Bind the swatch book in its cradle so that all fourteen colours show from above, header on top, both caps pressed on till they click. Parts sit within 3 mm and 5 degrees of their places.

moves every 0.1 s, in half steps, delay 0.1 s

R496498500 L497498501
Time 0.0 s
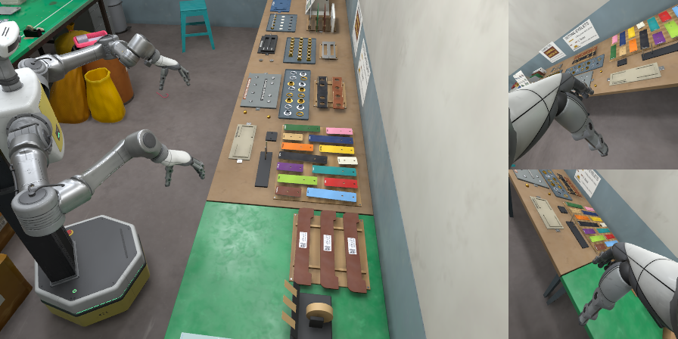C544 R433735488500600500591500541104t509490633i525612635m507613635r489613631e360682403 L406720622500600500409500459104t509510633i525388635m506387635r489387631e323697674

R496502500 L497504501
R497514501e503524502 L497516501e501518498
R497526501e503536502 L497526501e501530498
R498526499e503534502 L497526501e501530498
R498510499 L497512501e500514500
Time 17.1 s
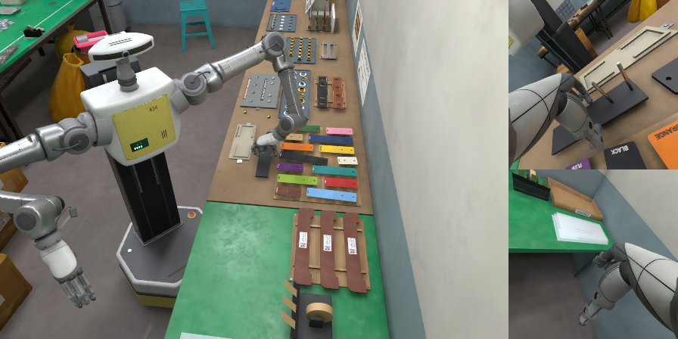C544 R374740386500600500562500422104t509490633i525612635m507613635r489613631e273688435 L507783573500600500599500488030t514482623i517419624m507452572r489455564e515674624

L462450557t501484496i502515495
L437466593t501483496i502516495m500500499r500499499
L425484609t501482496i502517495r500500499e417462573
L424498611499502502500t501481496i502518494m500500499r500500499e418468564
L430512600t502481495m500500499r500500499e431472547
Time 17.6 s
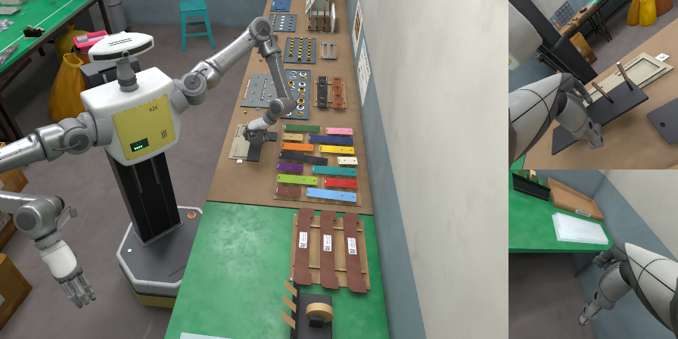C544 R374740386500600500562500422104t509490633i525612635m507613635r489613631e273688435 L494774593501600499599499488030t514482623i517419624m507452570r489454563e495664642

L442522586499500502500t502480495i503519493m500499498r500499499
L460530557t502479495i503520493r500499499
L478532531t502478495i503521493r500500499
L492524514t502478494r500500499
Lt502478494m500500499e515498488
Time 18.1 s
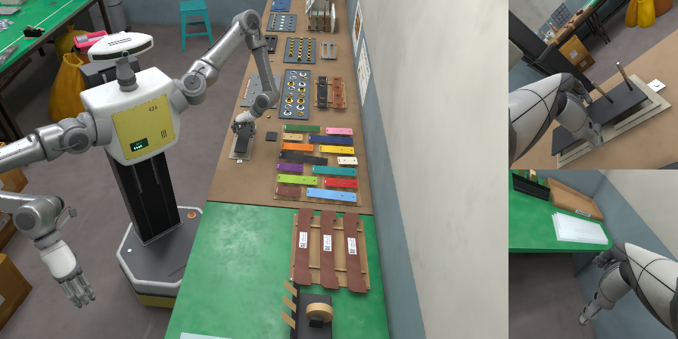C544 R374740386500600500562500422104t509490633i525612635m507613635r489613631e273688435 L483782609500600498599500487030t514482624i516419624m507451568r489454561e491661644

Lt502478494
L497498501t502478494
Lt502478494
Lt502478494
L500500500t502478494
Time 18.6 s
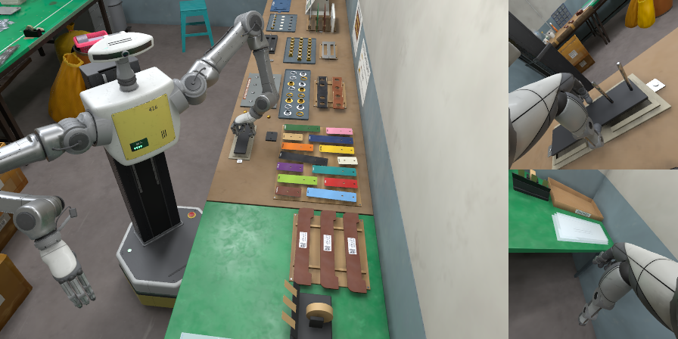C544 R374740386500600500562500422104t509490633i525612635m507613635r489613631e273688435 L482782609500600499599500487030t514481624i516419624m507451568r489454561e492661643

L503504499499502497500t502478494
L506506499t502478494
L504504500t502478494
L502504501t502478494
L500506500t502478494
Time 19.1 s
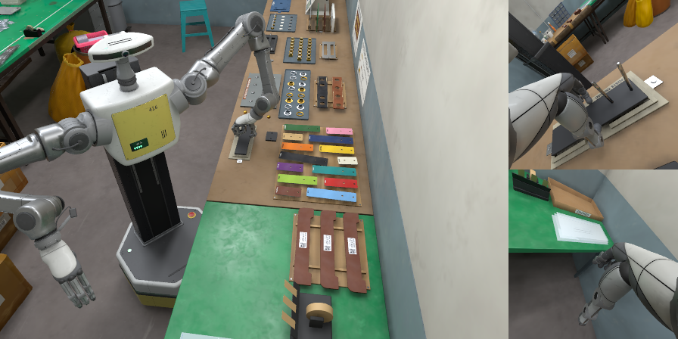C544 R374740386500600500562500422104t509490633i525612635m507613635r489613631e273688435 L484784609501600499599499486030t514481624i516419624m507451568r489454561e493661643

L497508501t502479494
L497506501t502479494
L499504502t502478494
L499502502t502478494
Lt502478494
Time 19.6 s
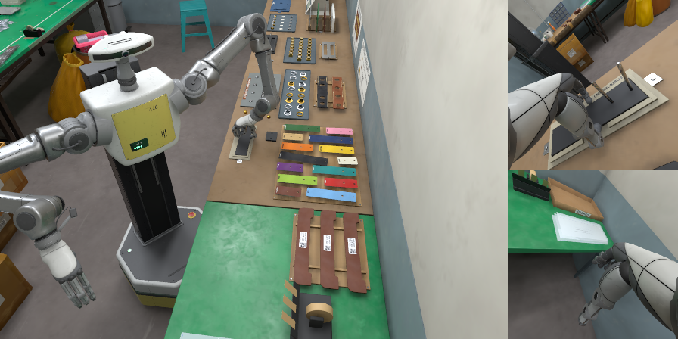C544 R374740386500600500562500422104t509490633i525612635m507613635r489613631e273688435 L484785609501600499599499487030t514482623i516419624m507451568r489454561e495662642

Lt502478494
Lt502478494
Lt502478494
Lt502478494
L499498502t502478494i504521492
Lt502478494
Lt501479494
Lt501479494i503521492
Lt501482496i502518494
Lt500492499i501508498
Lt500500501i501500500
Lt500501501i501499500
Lt500501501i500498500
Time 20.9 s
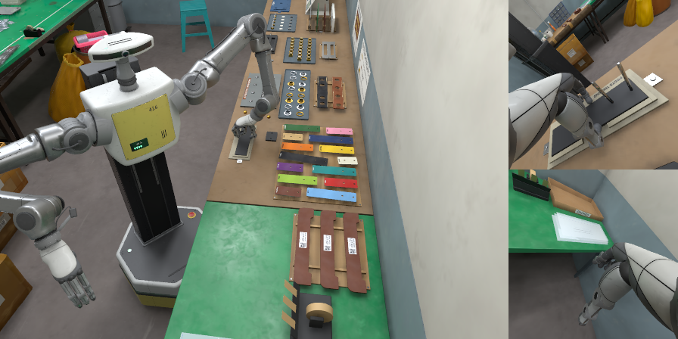C544 R374740386500600500562500422104t509490633i525612635m507613635r489613631e273688435 L484785609501600499599499487031t514482624i517418624m507451568r489454561e495662642

Lt499502501
Lt499503503i499497502
Li500496503
Li500496503m500501502r500501502
Lt500501500i500498502m500501506r500502505
Lt500500499m500500506r500501506
L499488502m500500507r500501506
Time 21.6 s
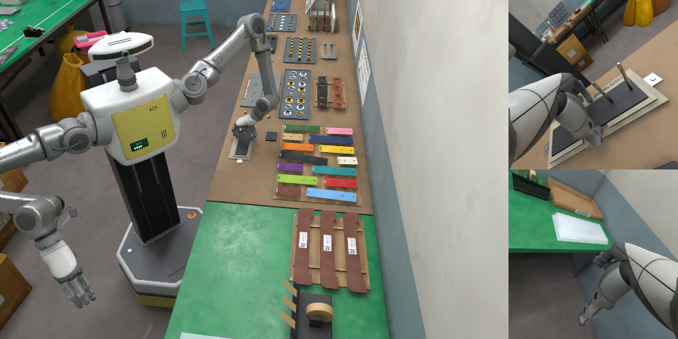C544 R374740386500600500562500422104t509490633i525612635m507613635r489613631e273688435 L484785609501600499599499486037t513485627i517413628m507452572r489455564e495662642

L500476500m500500506r500501505
L497478501m500501505r500501504
hold
hold
Lm500500501
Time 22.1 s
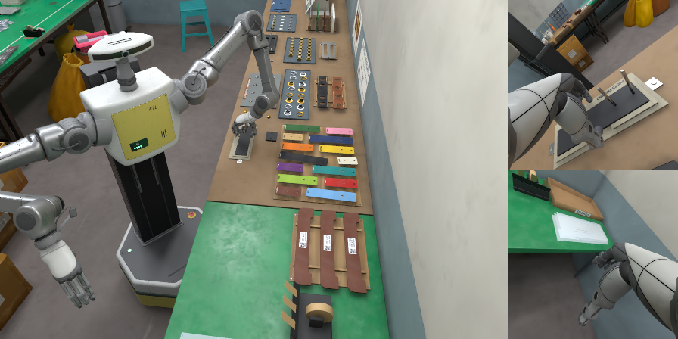C544 R374740386500600500562500422104t509490633i525612635m507613635r489613631e273688435 L484782609501600498599499486036t513485626i517413628m507453579r489456571e492660643

hold
Lt500502502i500498502m500500503
Lt498508506i502490507m499497519
Lt497516507i504486507m498480541
Lt496520504i506483504m499454548
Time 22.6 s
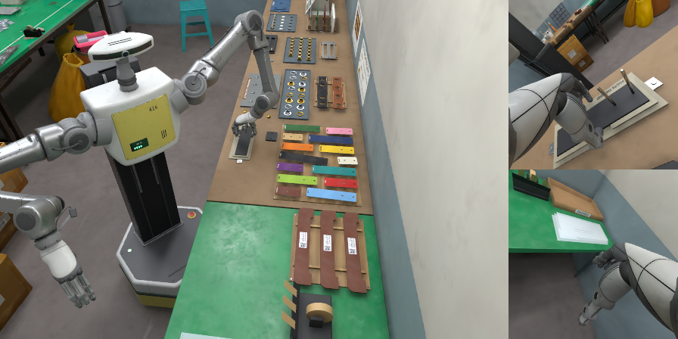C544 R374740386500600500562500422104t509490633i525612635m507613635r489613631e273688435 L484782609501600499599499486042t513489629i517408632m506453587r489456571e492660643

Li507487500m501445532
Lm502456511
Lt500503499i503496499
Li501498500m501491499
L500498500t500498501i500503501m500501500
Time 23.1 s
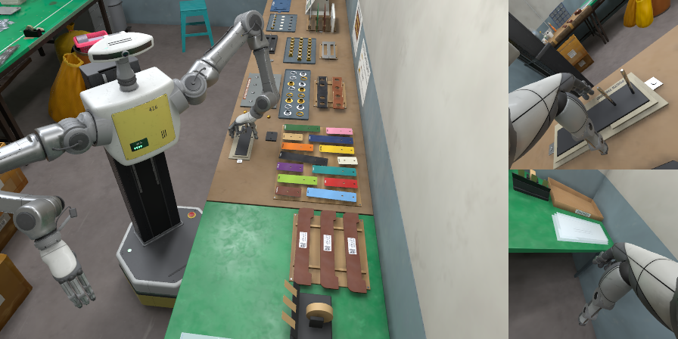C544 R374740386500600500562500422104t509490633i525612635m507613635r489613631e273688435 L484782609501600499599499486104t509509633i526388634m507389636r489456571e492660643

L503474499501502498500t501494501i500509501m500506500
L509444496501506498500t501491501i500511501m500509500
L533426481500524500500t502490500i500510500m500510500
L565422460499546502500t502490500i500510500m500510500
L588438449502558501500t502491500i500509500m500511500
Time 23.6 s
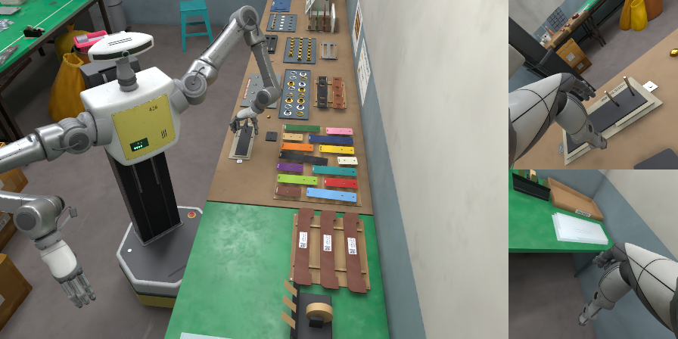C544 R374740386500600500562500422104t509490633i525612635m507613635r489613631e273688435 L489770606501600498597499474082t511498634i526401636m507399635r489456571e488657645

L599462444503564499500t500493500i500502500m500504500
L603478441501568498500t500501500
L600486442500568500500t500499500i500501500m500502500
L597492443501568498500t500493500i500503500m500505500
L597498443501568498500t502474497i499511499m500512498r500500497
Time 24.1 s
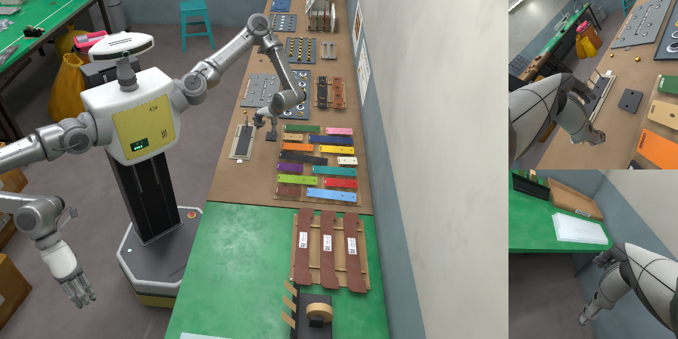C544 R374740386500600500562500422104t509490633i525612635m507613635r489613631e273688435 L515761591499600498565500424069t512492634i526407636m507407635r489456571e506666632

L600504442501568498500t500501500i500500499m500500499r500500501
L600508442502568497500t499505500i501500500m500499501r500500501
L600514442500568496500t498512500i501496500m500495501e546524437
L598524441499568497500t499505500e541520438
L589542447499562497500m500498500
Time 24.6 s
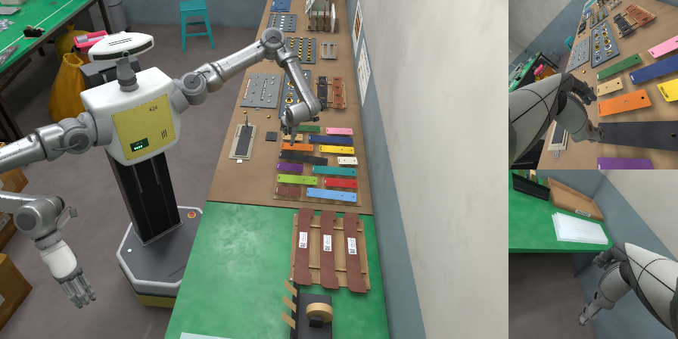C544 R374740386500600500562500422104t509490633i525612635m507613635r489613631e273688435 L542764575499600499508500400062t512488634i526410635m507410635r489456571e519673616

L574562457500552496500
L547564473500534496500
L522554488499516497500
L505534496499506497500
L498516499
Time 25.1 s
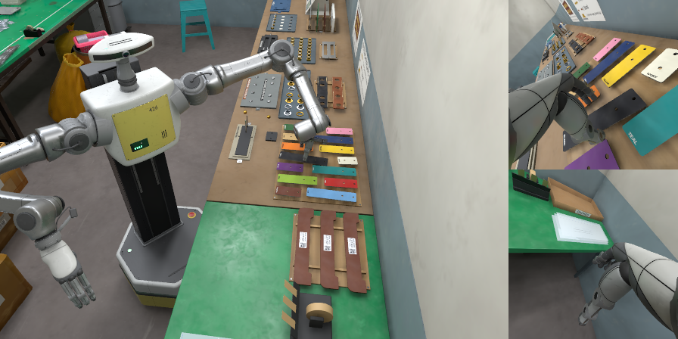C544 R374740386500600500562500422104t509490633i525612635m507613635r489613631e273687435 L556779567499600500476500403065t512490634i526409635m507408635r489456571e525680607

hold
hold
L501514503t500499500i500502500m500501500
L500528504500502500500t501496500i500505500m500505500
L500522504t501492500i500508500m500508500
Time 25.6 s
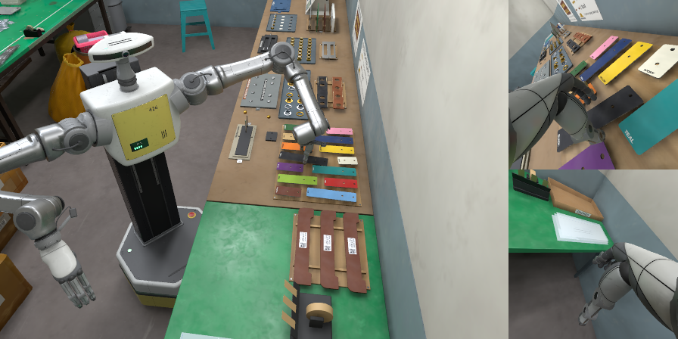C544 R374740386500600500562500422104t509490633i525612635m507613635r489613631e273687435 L556782567500600500475500403064t512490634i526410635m507409635r489456571e526682606

L499508502t502490500i500510500m500510500
Lt501491500i500505500m500505500
Lt501497500i499504500m500505500
Li499502500m500502500
L499498502t500493499i499505500m500504499r500500497
L499494502t501486498i499506499m500506498
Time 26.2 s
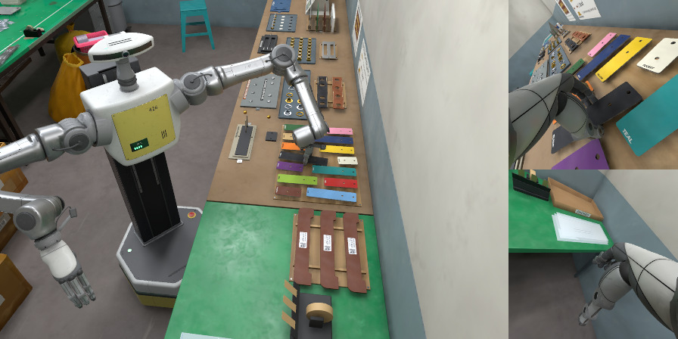C544 R374740386500600500562500422104t509490633i525612635m507613635r489613631e273687435 L556784567500600500474500403048t513482634i525419635m507419636r489456571e526683606

L499484502t501486498r500500497
L496458502t501484497i500509498m500508498r500500497
L490432505500494500500t501485497r500500497
L466412521500478500500t501485497r500500497
L440404536500460500500t501485497i499508499r500499497
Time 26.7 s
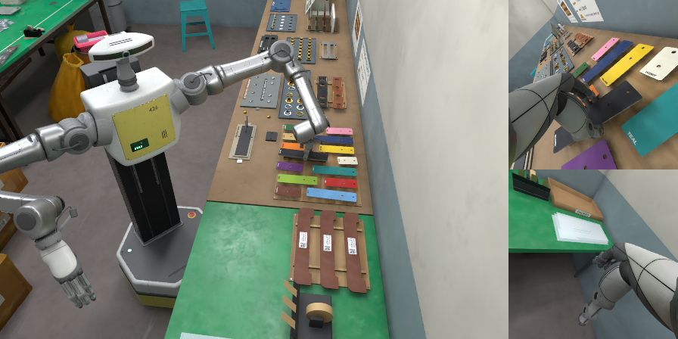C544 R374740386500600500562500422104t509490633i525612635m507613635r489613631e273687435 L555773568500600500478500402045t513481634i526420635m507420635r489456566e522677612

L420424549500446500500t501485498i499507499r500499497
L406452557499438502500t501484498r500499497
L401472561501434503500t501485498
L401482561501432503500t501484498r500499498
L402490559501432503500t501484497
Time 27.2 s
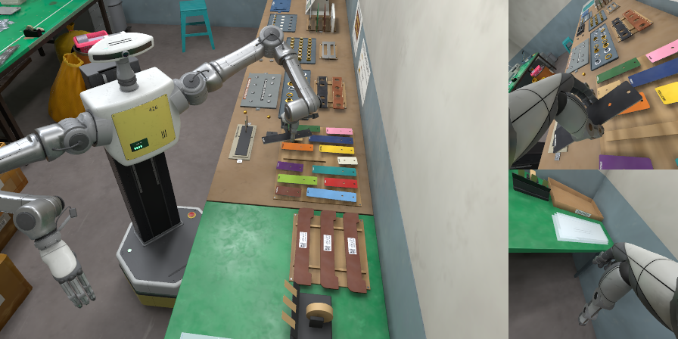C544 R374740386500600500562500422104t509490633i525612635m507613635r489613631e273688435 L532758582501600500530499405045t513481634i526420635m507420635r489455561e511668627

L401494561501432503500t501484497r500499499
L401496561501432503500t501485497e434472560
L400498562501432503500t501485498r500499500
L398500561499434502500t501485498
L401504561499434502500t501485498
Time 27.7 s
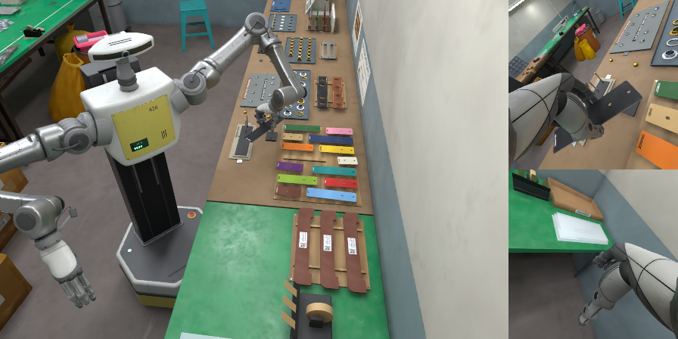C544 R374740386500600500562500422104t509490633i525612635m507613635r489613631e273688435 L508757596501600500576499435045t513481634i526420635m507420635r489454560e497662640

L407508555498438503500t501484497e409468544
L417512550499444502500t501484497e417474535
L439520537499458502500t501484497e444484522
L462524523499474502500t501485498
L483516513499488502500t501485498
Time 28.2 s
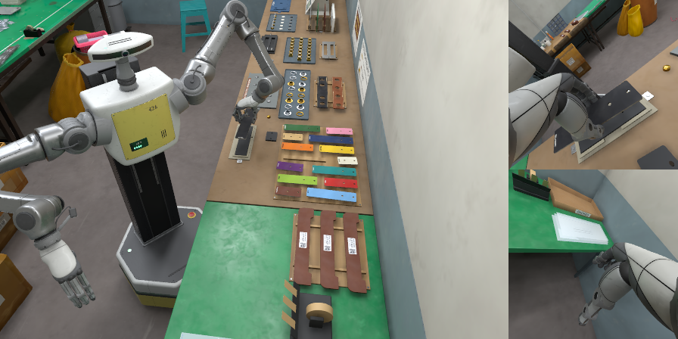C544 R374740386500600500562500422104t509490633i525612635m507613635r489613631e273688435 L485761610501600500599499484045t513481634i526420635m507420635r489453560e474654651

L493506507t501485498
L498502503500498500500t501484497
Lt501484497
Lt501485497
Lt501485498
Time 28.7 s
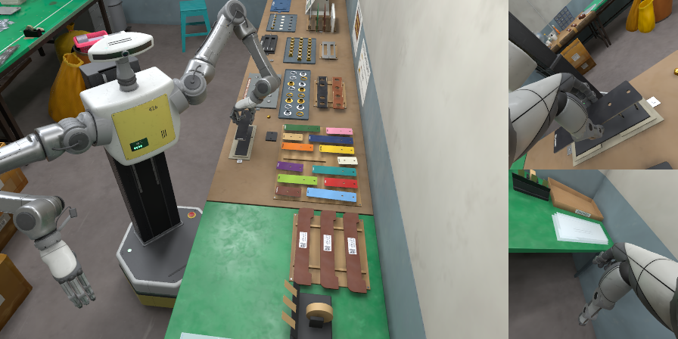C544 R374740386500600500562500422104t509490633i525612635m507613635r489613631e273688435 L484763611500600500599500488045t513481634i526420635m507420635r489453560e474653651

Lt501485498
L499502502496500500500t501485498
L501508503492498502500t501484497
L498512503t501484497
L499512502t501485498
L499512502t501485498
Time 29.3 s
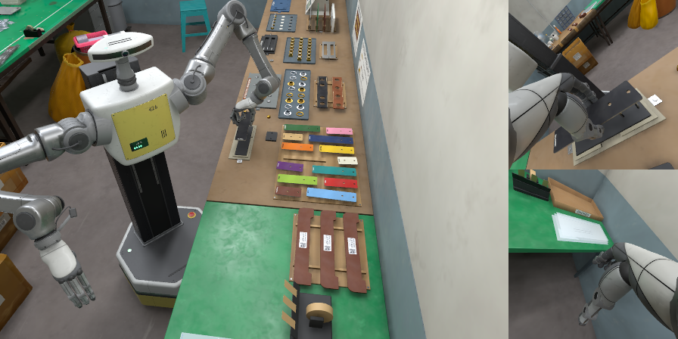C544 R374740386500600500562500422104t509490633i525612635m507613635r489613631e273688435 L484765611499600496599500489045t513481634i526420635m507420635r489453560e474654651

L499512502t501485498
L499512502498500499500t501484497
L499518502t501484497
L499536502t501485497
L499552502t500485498m499507498
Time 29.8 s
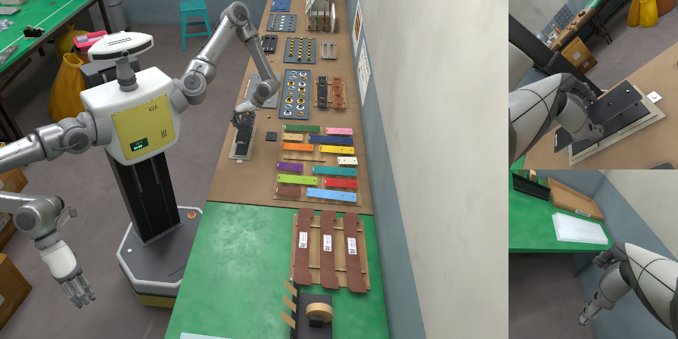C544 R374740386500600500562500422104t509490633i525612635m507613635r489613631e273688435 L484771611500600496599500489045t513481634i526420635m507420635r489453560e479656649

L500560500t501485498
L499556502t501485498
L497536501t501484498
L497516501t500484498
Lt500485497
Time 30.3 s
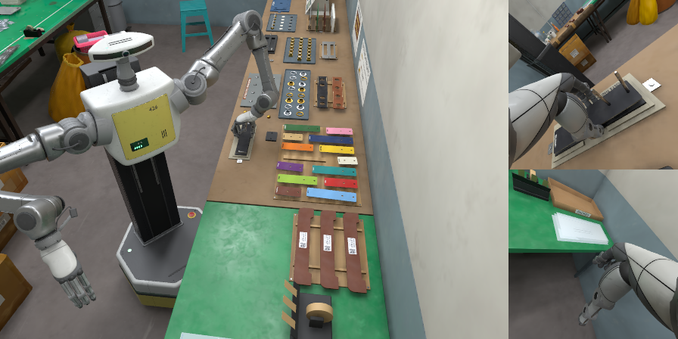C544 R374740386500600500562500422104t509490633i525612635m507613635r489613631e273688435 L484783611499600496599501489045t513481634i526420635m507420635r489453560e490661645

Lt500484497
Lt500484497
Lt500484498
Lt500488498i499505499m500505499
L499504502t500496500i500502500m500502500
Lt500501500i500499500m500499500
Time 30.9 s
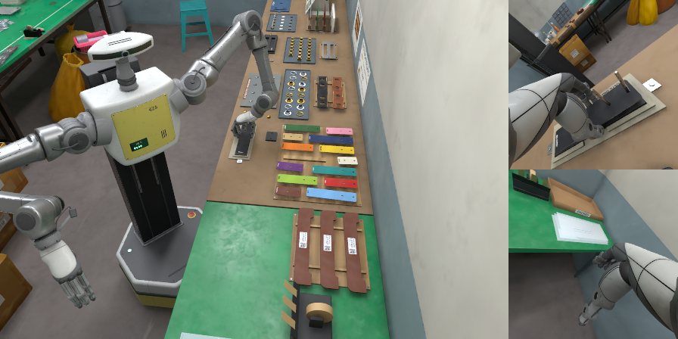C544 R374740386500600500562500422104t509490633i525612635m507613635r489613631e273688435 L484783611499600496599501489046t513482634i526421635m507420635r489453560e490661645

hold
L501500503m500499500
L501496503t500500499i500498501m500498500
L499490502t500502500i500496501m500497500
L500466500t499506500i500491500m500493500r500501503
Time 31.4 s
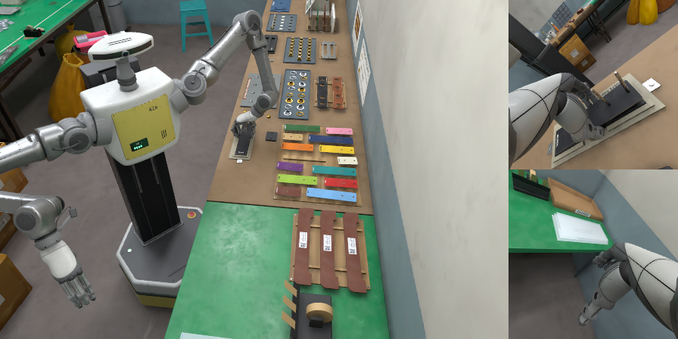C544 R374740386500600500562500422104t509490633i525612635m507613635r489613631e273688435 L484782611499600496599500489051t513485634i526418635m507417635r489453560e489660645

L509440501501506498500t499506500i500490500m500491500r500503506
L540426499501520498500r500503507
L577424494500534500500t500501500r500502507
L608442489502546501500
L626464491503554499500i499500500r500500503
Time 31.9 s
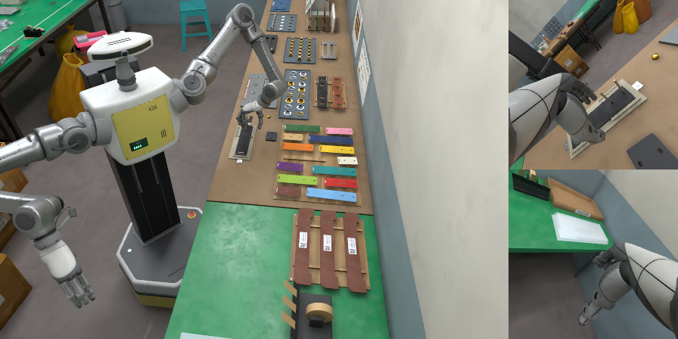C544 R374740386500600500562500422104t509490633i525612635m507613635r489613631e273688435 L498765610499600496594500467066t512490634i526408635m507408635r489457570e485657646

L634480489503558499500
L634486489501558498500
L631490490502558497500
L631494490502558497500
L631498487502558497500
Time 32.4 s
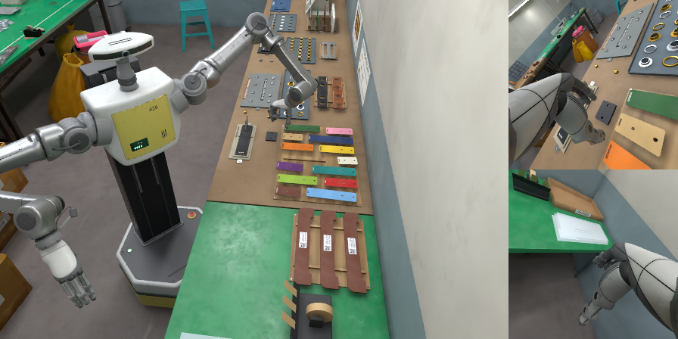C544 R374740386500600500562500422104t509490633i525612635m507613635r489613631e273688435 L534761607497600498564500423066t512490634i525408635m507408635r489457571e502664636

L632502488503560495500
L632506488503560495500
L631510490501558494500
L630520489500558496500
L624530490500556496500
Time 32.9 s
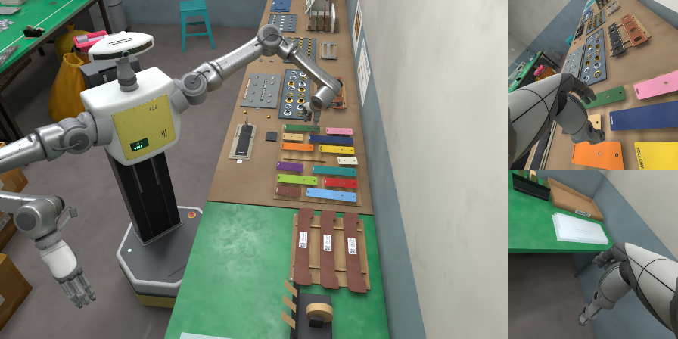C544 R374740386500600500562500422104t509490633i525612635m507613635r489613631e273688435 L570764604497600499516500401066t512490634i525408635m507408635r489457571e515672624

L606546493501548494500e538534451
L580560493501536494500e534536453
L545556495500522496500e524530465
L519546500500510496500
L504526500
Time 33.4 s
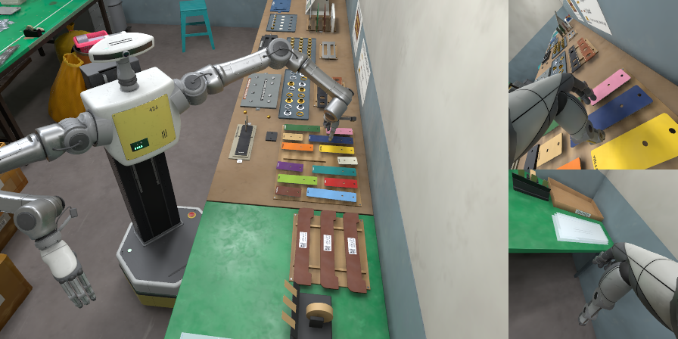C544 R374740386500600500562500422104t509490633i525612635m507613635r489613631e273687435 L588778603499600500488500401066t512490634i525408635m507408635r489457571e522681613

L500508500
hold
hold
hold
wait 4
L497512501500502500500t501496500i500504500m500503500
